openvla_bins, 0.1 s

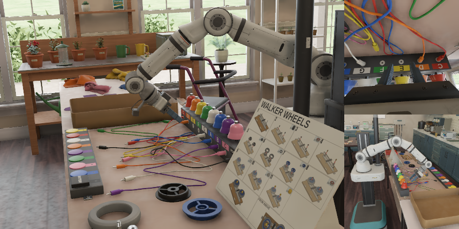R 18 13 1627, 70 59 39, -32 -23 92, 41. Base. Camera 1302, -4 -97 -26

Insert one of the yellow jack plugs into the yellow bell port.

129 132 113 128 126 127 94 128 128 128
